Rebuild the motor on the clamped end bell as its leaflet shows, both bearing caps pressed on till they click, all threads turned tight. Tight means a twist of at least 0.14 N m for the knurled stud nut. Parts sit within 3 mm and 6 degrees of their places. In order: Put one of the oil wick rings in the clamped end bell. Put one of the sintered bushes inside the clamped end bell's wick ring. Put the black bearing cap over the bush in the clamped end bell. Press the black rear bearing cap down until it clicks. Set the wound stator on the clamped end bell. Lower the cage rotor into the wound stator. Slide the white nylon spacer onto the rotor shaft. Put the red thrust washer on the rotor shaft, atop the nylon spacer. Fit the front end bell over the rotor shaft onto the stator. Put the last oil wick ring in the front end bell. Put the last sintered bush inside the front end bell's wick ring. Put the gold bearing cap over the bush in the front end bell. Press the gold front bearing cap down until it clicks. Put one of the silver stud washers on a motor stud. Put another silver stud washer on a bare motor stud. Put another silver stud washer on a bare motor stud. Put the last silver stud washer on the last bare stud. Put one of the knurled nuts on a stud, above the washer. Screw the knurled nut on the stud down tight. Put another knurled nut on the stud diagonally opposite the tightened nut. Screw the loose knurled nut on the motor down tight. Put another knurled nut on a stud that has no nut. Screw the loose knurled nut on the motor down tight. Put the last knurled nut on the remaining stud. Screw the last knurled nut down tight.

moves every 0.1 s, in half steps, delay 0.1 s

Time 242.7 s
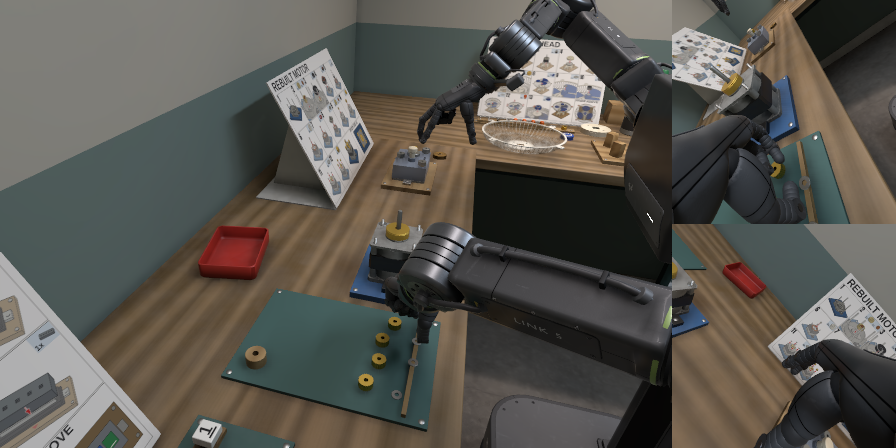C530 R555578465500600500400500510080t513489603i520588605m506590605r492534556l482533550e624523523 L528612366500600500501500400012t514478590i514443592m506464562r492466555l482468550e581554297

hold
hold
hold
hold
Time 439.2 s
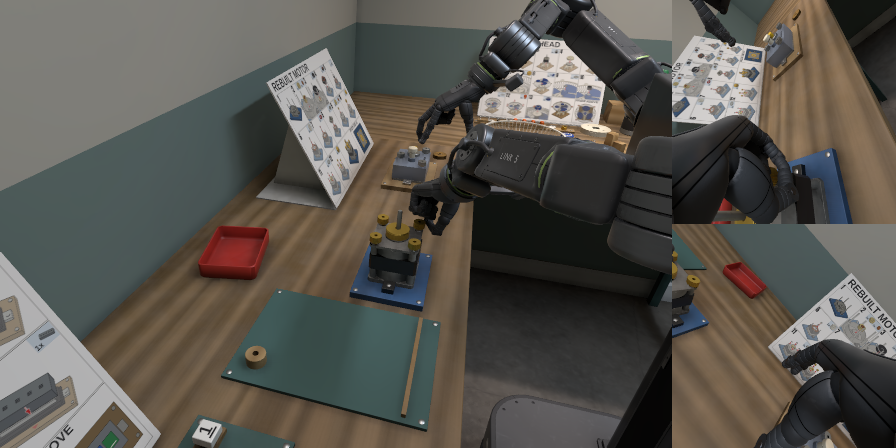C530 R554578465500600500400500510080t513489603i520588605m506590605r492534556l482533550e623523523 L539600413479598495521500402000t515465589i516458591m506463554r492465548l482465544e563537319

L476498521t503483489
L478498483t502486491i503514489m500499498r500499498l500499499
L488498462t501491494i502510493l500499498
L495500451t500496497i501505496m500500498r500499498e522504460
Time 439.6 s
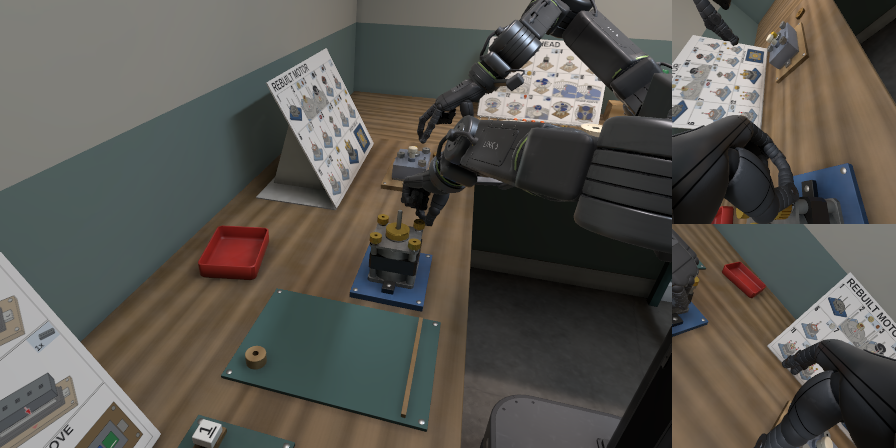C530 R555578466500600500400500510080t513489603i520588605m506590605r492534556l482533550e624523523 L536600416479598495521500402000t515466589i516458591m506461552r492463546l481464542e560537324

L498502447t500501500i501501499m500500498
L498502441i500500499m500501501r500500501l501501501
L504500444t499498499i501503498m500501504r500501503l501502503
L514500477t501491494i502510493r500502504
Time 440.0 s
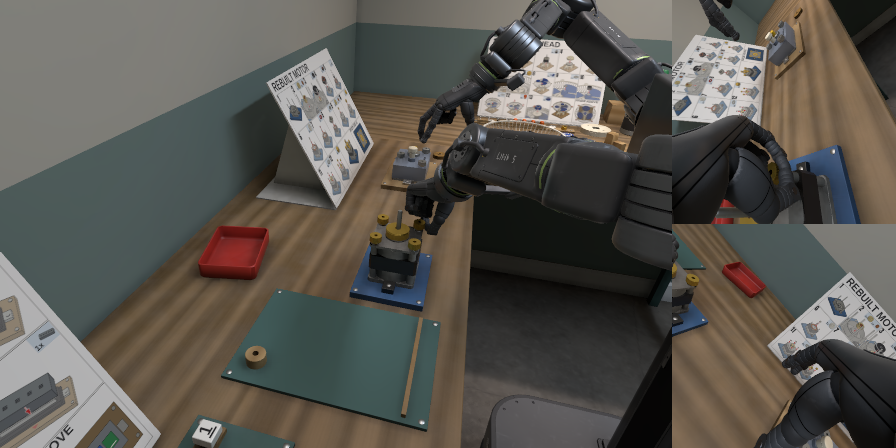C530 R555578466500600499400500510080t513489603i520588605m506590605r492534556l482533550e624523523 L537600410479598496521500402000t516466589i517457591m506462551r492463546l482465542e563537319

L526500521t502485489i503516487r500501502
L521502565t502484490m500500499r499500500l500499500
L507500585i504516488e457480582
L487498561r500499499l500499499e469486561
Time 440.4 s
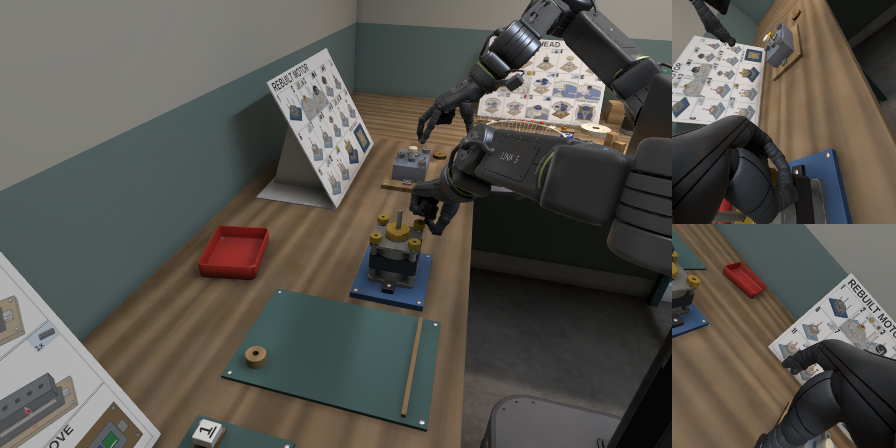C530 R554578465500600500400500510080t513489603i520588605m506590605r492534556l482533550e624523523 L539600415479598495521500402000t514465589i516458591m506463554r491464548l482465544e561537323

L476498521t503484489r500499499e487496525
L478498483t503486491i504514489m500499498r500499498l500500499e503506492
L486500462t502491494i503510493l500499498e513508471
L493500451t500496497i501505496m500500498r500499498
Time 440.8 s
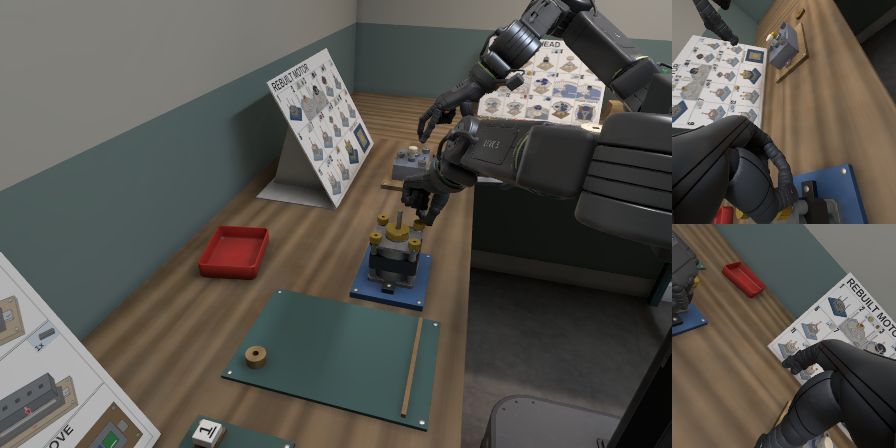C530 R555578466500600500400500510080t513489603i520588605m506590605r492534556l482533550e624523523 L536600417480598495521500402000t515465589i516458591m506462552r491464547l482465543e559536326

L496500445t500501500i501501499m500499498r500499498
L498502439t500502500i501500500m500500501r500500501l500501501
L504502444t499498499i501503498m500501504r500502503l501502503
L514502477t501491494i502510493
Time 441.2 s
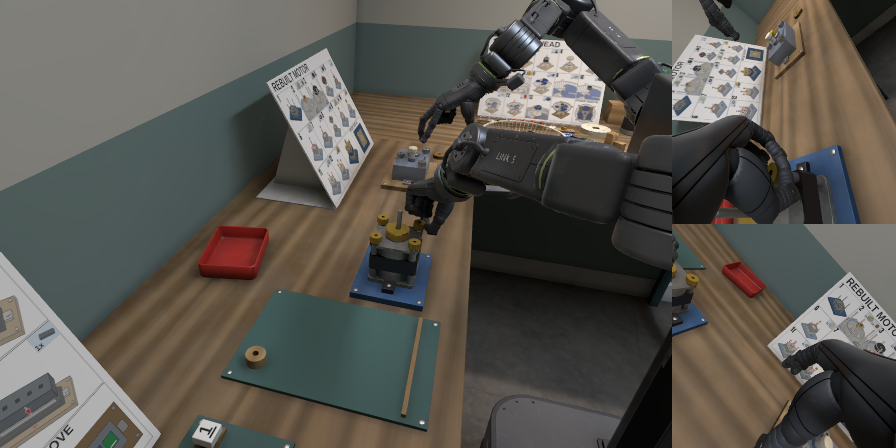C530 R555578466500600499400500510080t513489603i520588605m506590605r492534556l482533550e624523523 L537600410479598496521500402000t515466589i517457591m506462551r492463546l481464542e563538319

L526500521t502484489i503516487r500501502
L521500565m500499500r500499500l500499500e465482563
L507498585t503484490m500499499r500499499l500499499e457478582
L487498561i504516488e469486561
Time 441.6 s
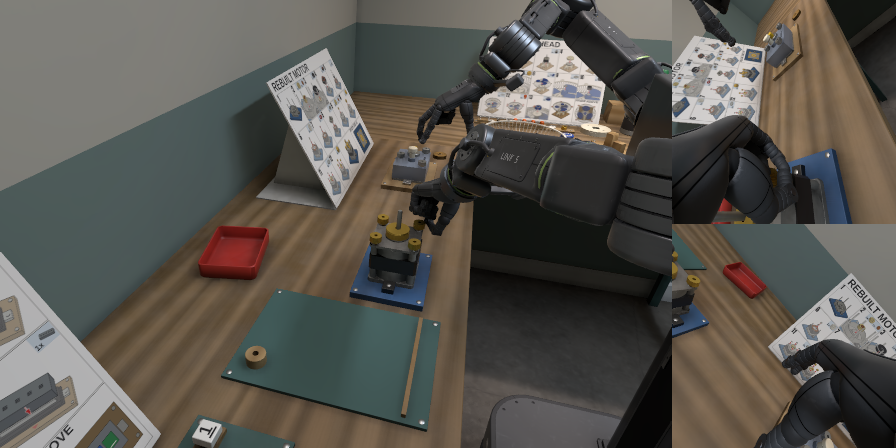C530 R554578465500600500400500510080t513489603i520588605m506590605r492534556l482533550e624523523 L539600413479598495521500402000t514466589i516458590m506462554r492464548l482465544e563538319

L476500521m500500499r500500499e487496525
L478500483
L486498462t502488492i503512491m500500498r500499498l500499498
L493498451t501493496i502507495
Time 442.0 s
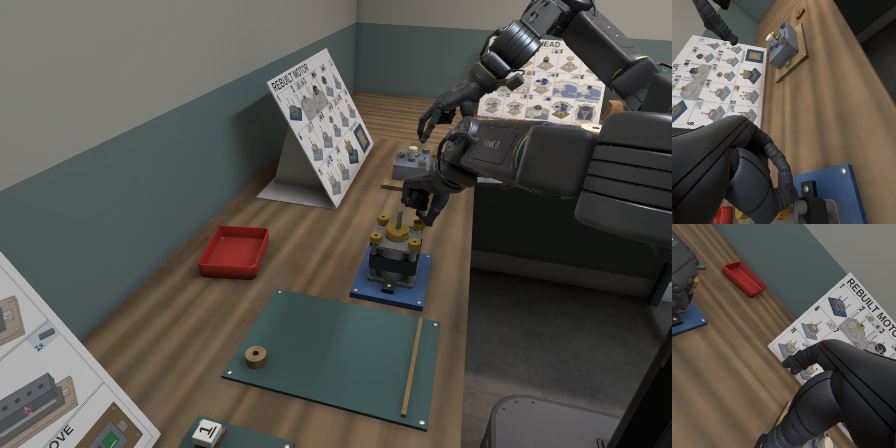C530 R555578466500600500400500510080t513489603i520588605m506590605r492534556l482533550e624523523 L536600417479598495521500402000t515466589i516458591m506462553r492464547l482465543e560536325

L496500445t500499499i501503498m500500498
L498502439t500502500i501500500m500500499
L502502442i501500500m500500502r500501502l501501502
L514502477t501494496i501507495m500501504r500502503l501502503
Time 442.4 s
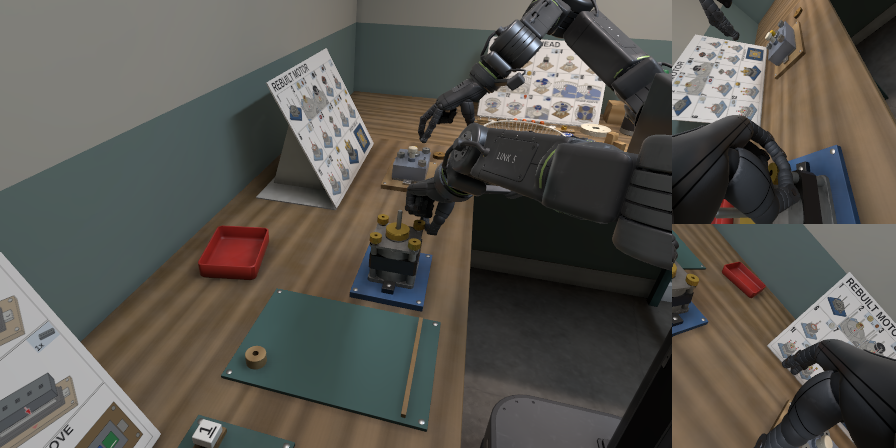C530 R555578466500600500400500510080t513489603i520588605m506590605r492534556l482533550e624523523 L537600409479598496521500402000t515467589i517457591m506462551r492463546l482464542e564538317

L526502521t502486492i502513490
L519500564t503484489i503516487m500500501r500500501l500500501e465482563
L509498587t503484490i504515488m500499499r500499499e457476584
L500498570t503484490l500499499
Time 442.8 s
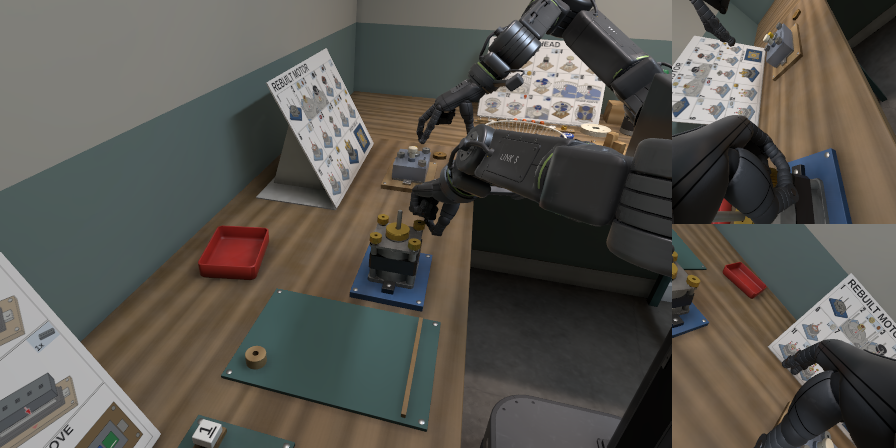C530 R554578465500600500400500510080t513489603i520588605m506590605r492534556l482533550e624523523 L539600413479598495521500402000t515466588i516458590m506463555r492465549l482466544e563538319

L502498540m500500499
hold
Lt502489493i503512492m500500498r499499498l500500498
Lt501494496i502507495
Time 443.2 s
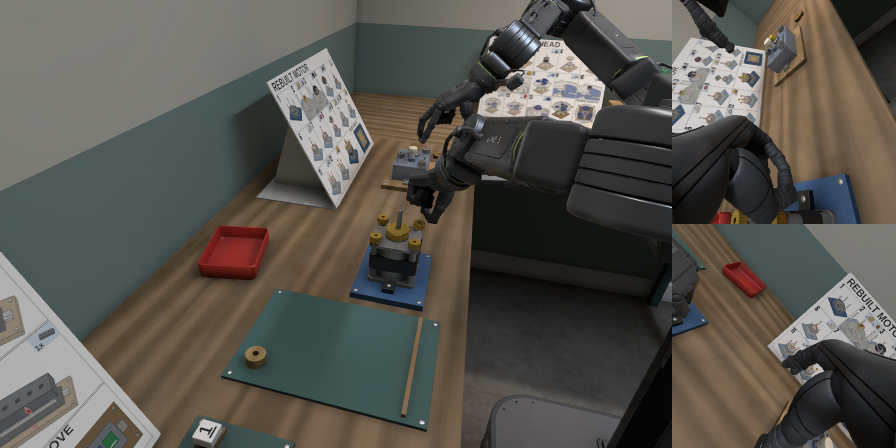C530 R555578465500600500400500510080t513489603i520588605m506590605r492534556l482533550e624523523 L539600420480598495521500402000t514466589i516458591m506462553r492464547l482465543e559535328

Lt500499499i501502498m500500498
L494500495t500501500i501500500m500500499
L479500486t500501500m500500502r500501502l500500502
L475500475m499501504r500502503l501501503
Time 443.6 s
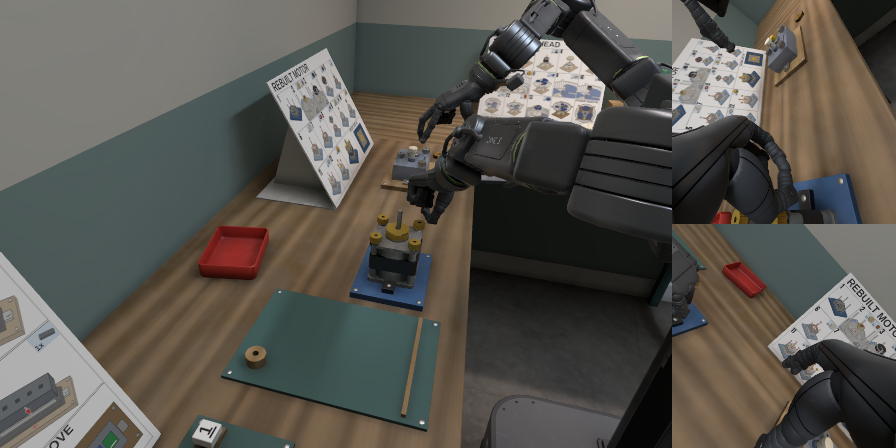C530 R555578465500600500400500510080t513489603i520588605m506590605r492534556l482533550e624523523 L538600420479598495521500402000t514467589i517458591m506462551r491463546l481465541e559535328

L482500466r500502503l501501503
L493500457t501493496i501506495m500501503r500501503l501501503
L499500450t499498499i500503498m500499498r500499499l500499499
L502500442t499493496i502508494m500499499r500499499l500499499
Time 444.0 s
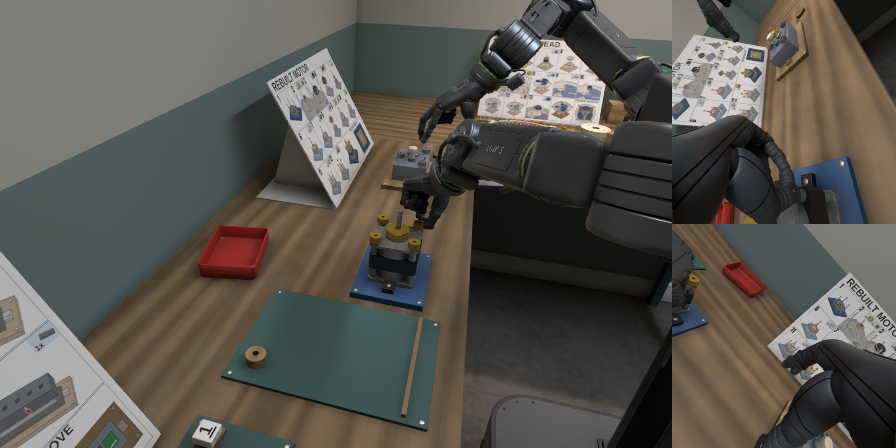C530 R555578466500600500400500510080t513489603i520588605m506590605r492534556l482533550e624523523 L536600414479598496521500402000t517466588i516457590m505463555r491465550l482466545e561537322

L503500438t500487491i504514489
L507500456t501485490i504516488r500500499e524504464
L519500496m500500499
L520502540l500500499
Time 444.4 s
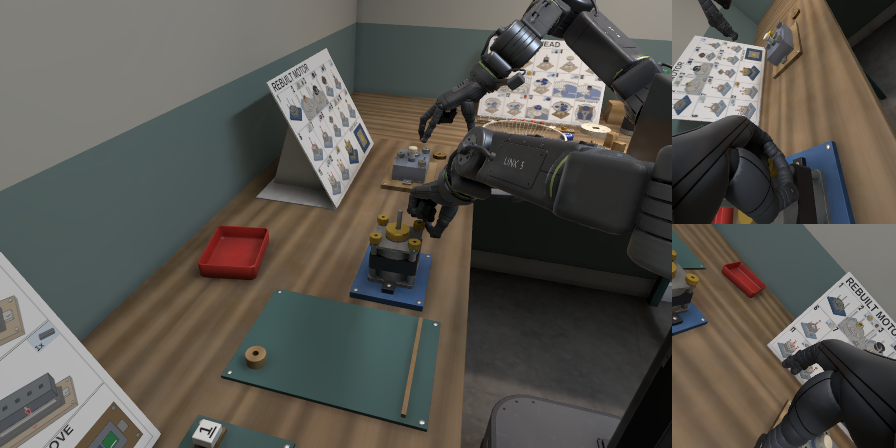C530 R555578466500600499400500510080t513489603i520588605m506590605r492534556l482533550e624523523 L538600408479598495520500402000t515465588i516457590m505462554r491464548l482465544e565539316

L512502580t502485490i504516488r500499499
L496498576
L481496542t502484490
L476498501t502485489
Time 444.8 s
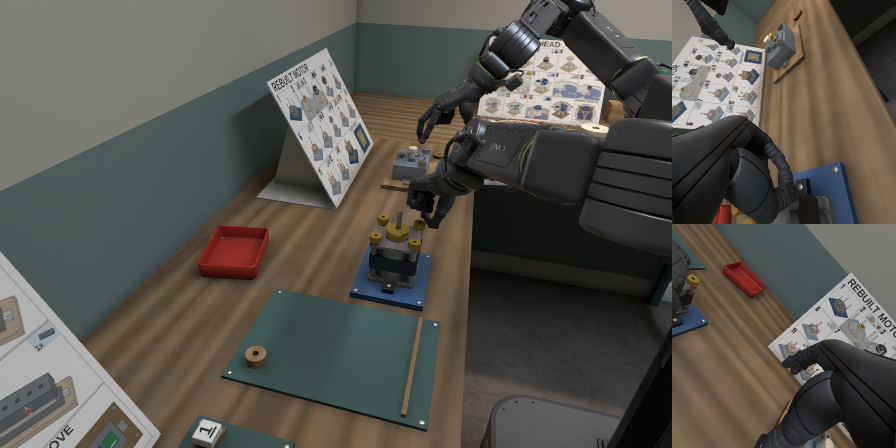C530 R554578466500600500400500510080t513489603i520588605m506590605r492534556l482533550e624523523 L537600419480598495521499402000t515465589i516458591m505462553r491463547l481465543e559536326

L483498472t501489492i503512491m500499498r500499498l500499499e510502481
L493498457t500494496i502508495l500499498e518504466
L496500447t499499499i501503498e525504454
L498502441t499502500i501500500l501500500
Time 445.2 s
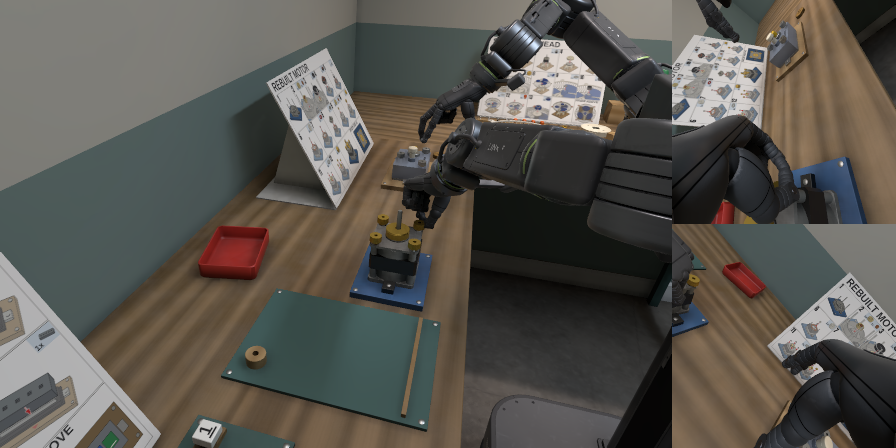C530 R555578466500600500400500510080t513489603i520588605m506590605r492534556l482533550e624523523 L536600415479598495521500402000t516465589i516458591m505462551r491463546l481464541e560536324

L499502438m500501503r500501502l501501502
L507504454t499499499i501507497m500501504r500502503l501502504
L523504494t501491495i502515491m500501504r500502504
L526502543t503484490i503518486r500501501l500500502
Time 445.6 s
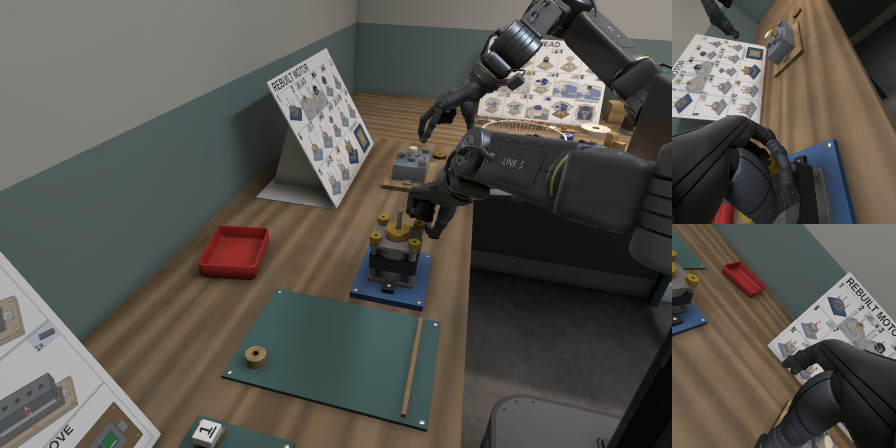C530 R555578466500600500400500510080t513489603i520588605m506590605r492534556l482533550e624523523 L537600407479598496521500402000t515466589i518457591m505462554r492464548l482466544e565538316

L515500582t503484490i503515488m500500499r500499499l500499499
L498498578i504515488r500499498
L479498542t503484490
L474498499m500500499
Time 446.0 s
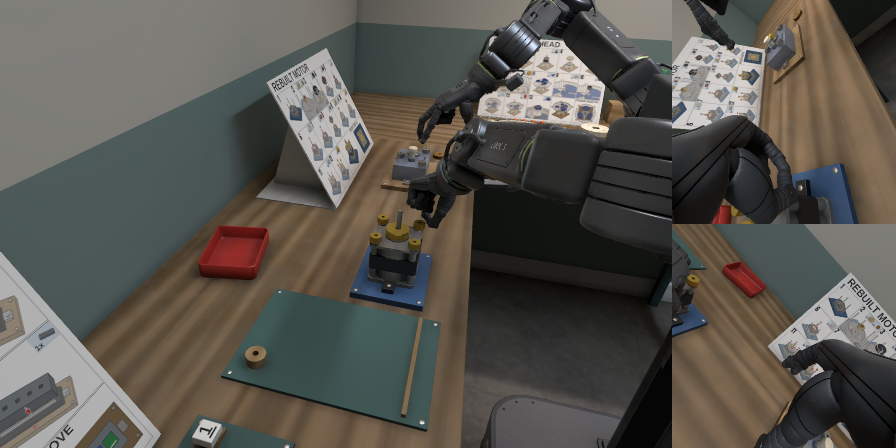C530 R554578466500600500400500510080t513489603i520588605m506590605r492534556l482533550e624523523 L538600418480598495521499402000t514466589i516458590m505463554r492464548l482465543e560536325

L481498470t503486491i503514489m500499498r500499498l500499499e510502479
L491498457t502491494i502510493l500499498e518502466
L496500447t501496497i501505496m500500498
L496502441t500502500i500500499m500499498r499499498
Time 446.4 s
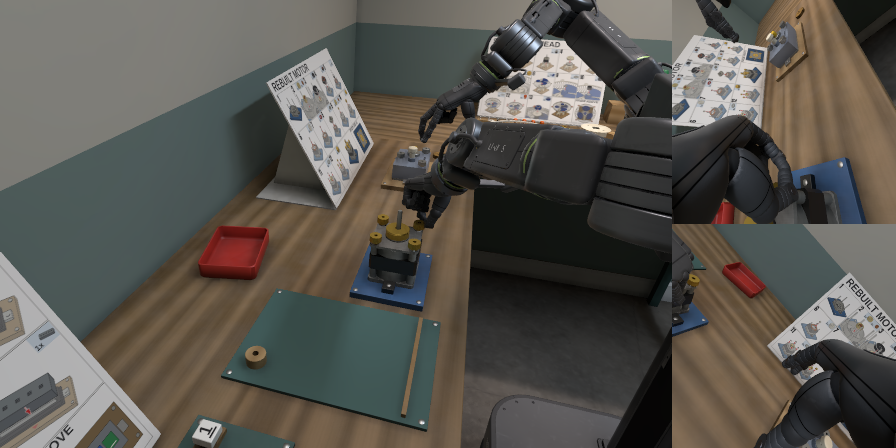C530 R555578466500600500400500510080t513489603i520588605m506590605r492534556l482533550e624523523 L536600415479598495521500402000t515465589i517458591m505462552r492463546l481464542e560536324

L499502436m500500501r500501501l500501501
L507502454t498504501i500499501m500501502l501501501
L521502494t499508501i500494501m500502506r500502505l501501502
L524502525500492498500t499513502i499488501m500502509r500502507l501502505
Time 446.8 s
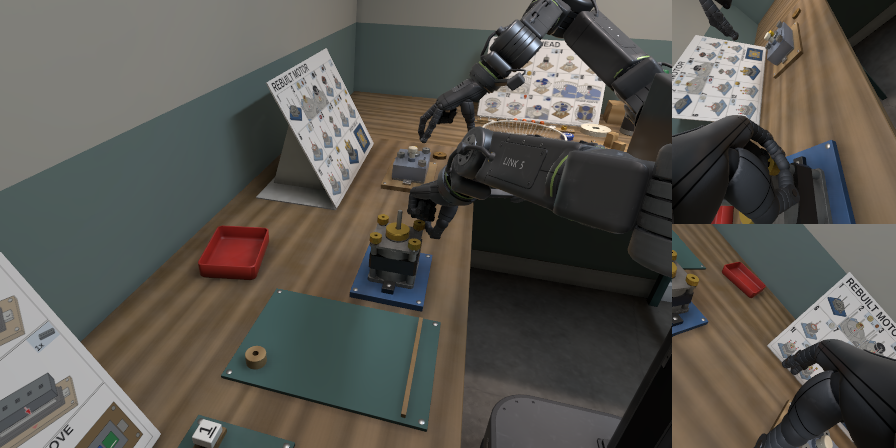C530 R555578466500600500400500510080t513489603i520588605m506590605r492534556l482533550e624523523 L537600408479598496521500402000t515468589i517454592m505462553r492464547l482465542e565538316

L520498534500480500500t499513501i498486500m500500507r500501505l501502507
L511494529500468500500i498490500m500500505
L503490525502462500500t500504500m500500503r500500502l500500503e484484536
L490492517502460500500t500501500i499499500m500500502
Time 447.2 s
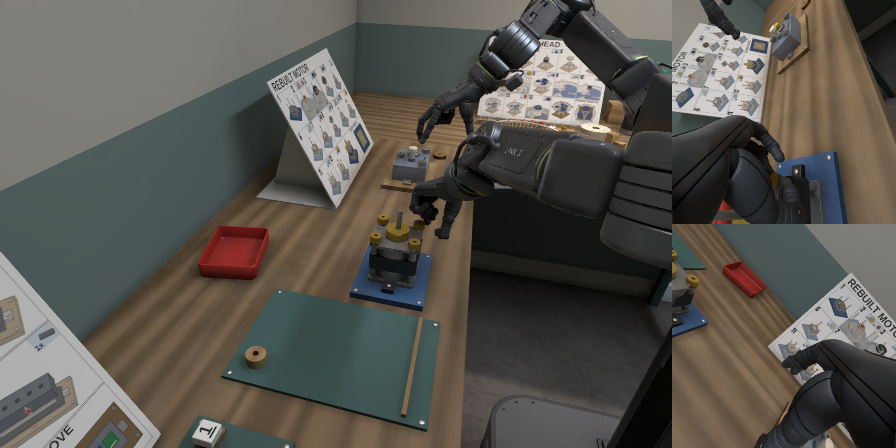C530 R554578465500600500400500510080t513489603i520588605m506590605r492534556l482533550e624523523 L540600412480598493532500405016t514481590i515441592m505463561r492466552l482467549e562537320

L477494506500460500500t500499500r500500502l500500501
L472496497500468500500t500499500
L473496491500480502500i500501500r500500501
L481498490
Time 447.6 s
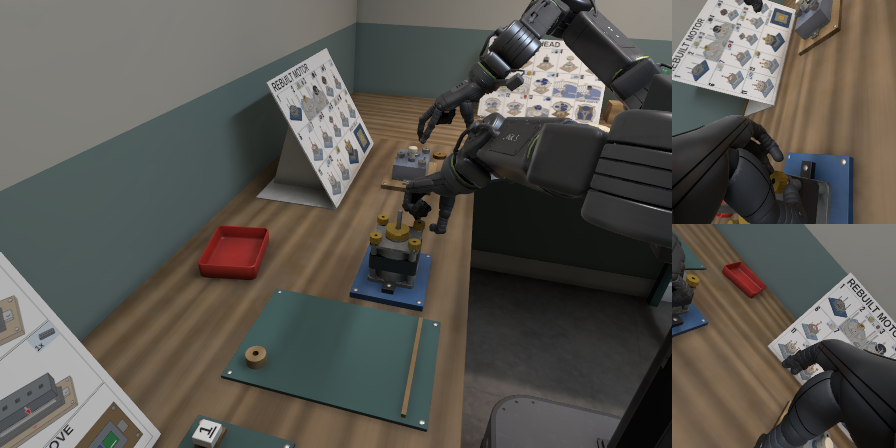C530 R554578465500600500400500510080t513489603i520588605m506590605r492534556l482533550e624523523 L536599413483598489551500414016t514481590i514440592m505463562r492466554l482467550e560535325

L487498491
L491498493r500500501
L496498496500500500500
hold
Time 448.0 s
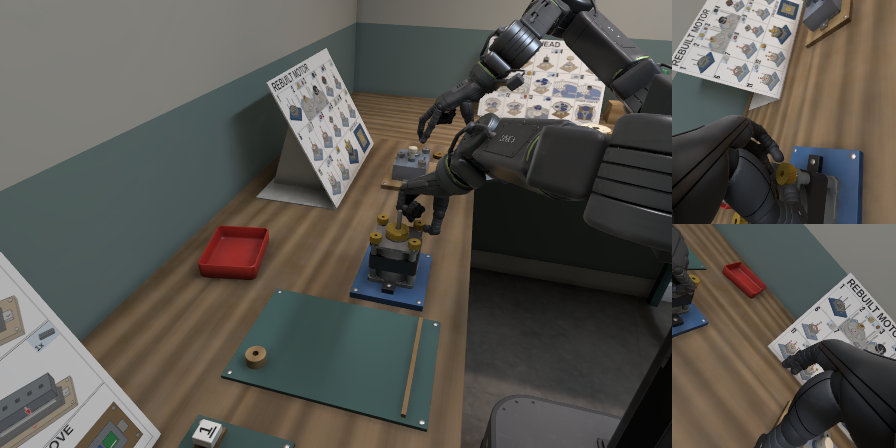C530 R555578465500600500400500510080t513489603i520588605m506590605r492534556l482533550e624523523 L533599412482598489553500415015t514480590i514441592m505463562r492466555l482467550e560536324

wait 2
Lt501495500i501505500
hold
Li501505500
Li500505500
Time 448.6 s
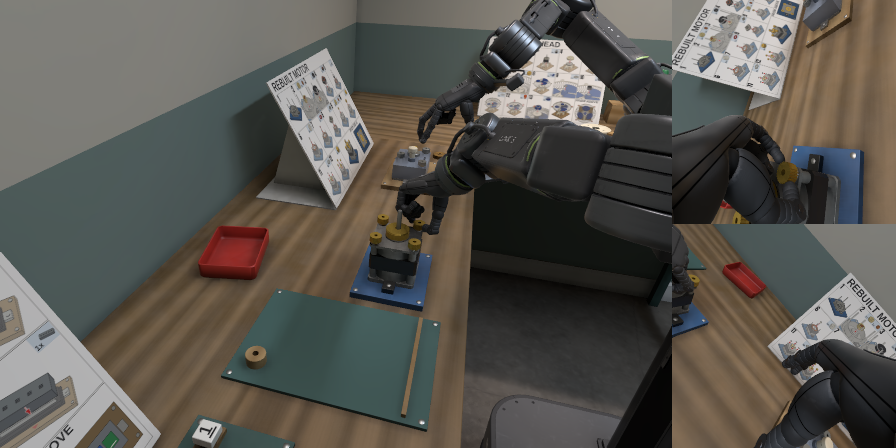C530 R555578465500600500400500510080t513489603i520588605m506590605r492534556l482533550e624523523 L533599412482598489553500415010t514477591i515445592m505463562r492466556l482467550e561536324

Lt500503500i500505500
Li500503500
Lt500495497i501506496m500500499r500500499l500500499
Lt501486494i502512492m500500497r500500497l500500498
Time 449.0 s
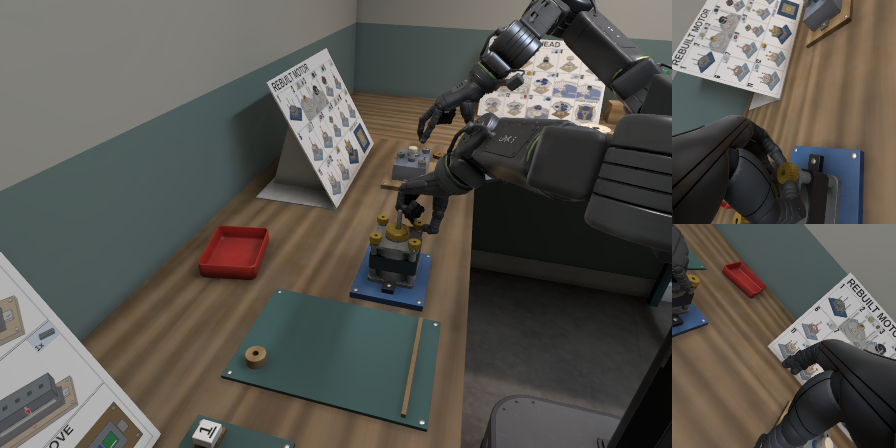C530 R555578465500600500400500510080t513489603i520588605m506590605r492534556l482533550e624523523 L533599412482598489553500415010t514478591i515448592m505463562r492466556l482467550e561536324

L502500498t502481491i504516488
Lt502483492i504516490m500500497l501500498
Lt502482491i504518489m500500497r500500498l501499498
Lr500500498
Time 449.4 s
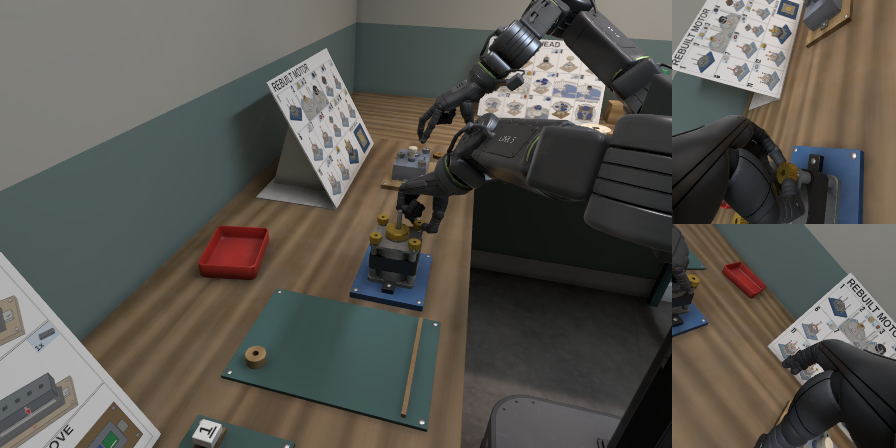C530 R555578465500600500400500510080t513489603i520588605m506590605r492534556l482533550e624523523 L533599412482598489553500415007t514475590i515449591m505463559r492466553l482467548e560536324

Lm500500497r500500498l500500498
Lr500500498l500500498
hold
Lm500500498r500500498l500500498
L502500500500502500500
L502500500500512500500
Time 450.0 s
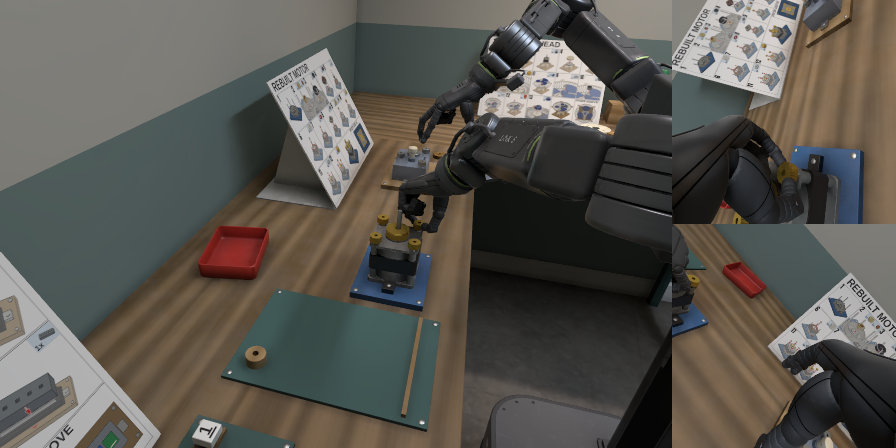C530 R555578465500600500400500510080t513489603i520588605m506590605r492534556l482533550e624523523 L533599412482598489553500415006t514475590i515449592m505463555r492466549l482466544e561536324

L502500500500524500500m500499498r500499498l500499499
L502500500500534500500
L502500500500538500500
L502500500500538500500
